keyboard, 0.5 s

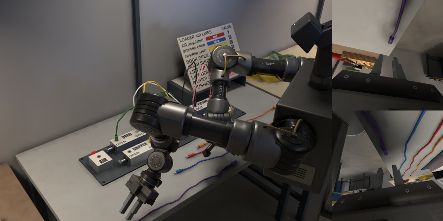R 289 924 1170, 52 76 40, -61 0 79, 26. L -133 928 833, -55 71 -45, 64 1 -77, 26. Base. Camera 1002, 0 53 85, 100 0 0

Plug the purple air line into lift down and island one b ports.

R> d1 f21 w2 x7 L> d1 f19 w1 x7
